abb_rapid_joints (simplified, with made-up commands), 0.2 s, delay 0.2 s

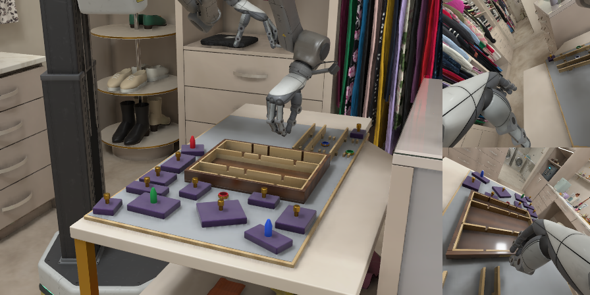R joints 81 45 -117 94 104 -76 -158, 539 -321 88, 3 1 -100, -82 -57 -3, 5, tips 17 42 132, 25 63 135, 7 63 134, -11 43 70. L joints 33 35 -59 140 12 -110 76, 476 106 242, 0 0 -100, -100 0 0, 104, tips 9 10 133, 25 -112 135, 6 -113 135, -11 -113 131. Torso joints 787. Base. Camera 367 -1716 563, 0 94 -35, 100 0 0
T_ROB_R: MoveAbsJ [80.6,45.4,-116.6,93.9,103.5,-76.0,-157.8], v10, fine, tool0;
T_ROB_R: g_MoveTo 4.7;
T_ROB_R: Set_thumb [17.3,42.1,132.2];
T_ROB_R: Set_index [25.3,63.3,134.7];
T_ROB_R: Set_middle [6.7,62.8,134.0];
T_ROB_R: Set_ring [-10.7,43.4,70.4];
T_ROB_L: MoveAbsJ [32.8,35.3,-58.6,140.5,11.8,-109.7,76.4], v10, fine, tool0;
T_ROB_L: g_MoveTo 103.7;
T_ROB_L: Set_thumb [8.8,9.9,133.1];
T_ROB_L: Set_index [24.9,-112.4,134.9];
T_ROB_L: Set_middle [6.5,-112.6,135.3];
T_ROB_L: Set_ring [-11.3,-113.2,131.3];
Set_torso [786.7];
Set_base [0.0,0.0,0.0];

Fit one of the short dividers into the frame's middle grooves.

T_ROB_R: MoveAbsJ [77.3,38.0,-107.0,71.5,124.6,-79.3,-142.0], v500, fine, tool0;
T_ROB_R: g_MoveTo 13.3;
T_ROB_R: Set_thumb [15.8,35.6,134.5];
T_ROB_R: Set_index [25.7,65.1,135.7];
T_ROB_R: Set_middle [6.7,65.9,135.5];
T_ROB_R: Set_ring [-10.9,43.5,71.9];
T_ROB_L: MoveAbsJ [33.0,35.3,-58.4,140.7,12.1,-110.0,76.5], v10, fine, tool0;
Set_torso [784.3];
Set_base [-0.1,0.1,0.0];
